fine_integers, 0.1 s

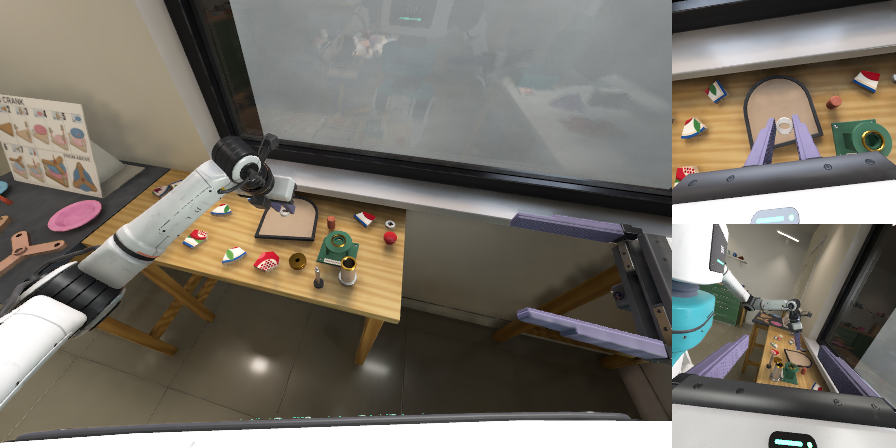R 299 -264 1064, 34 94 -7, 93 -33 19, 128. L 599 130 881, 45 -10 -89, -23 -97 0, 30. Base. Camera 148 -2 1326, 66 -2 -75, -2 -100 0
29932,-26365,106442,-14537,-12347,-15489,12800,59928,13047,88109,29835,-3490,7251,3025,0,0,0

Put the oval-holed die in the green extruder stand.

29919,-26348,106458,-14541,-12349,-15491,12800,57149,8211,89023,29340,-4907,7065,2531,-14,0,0
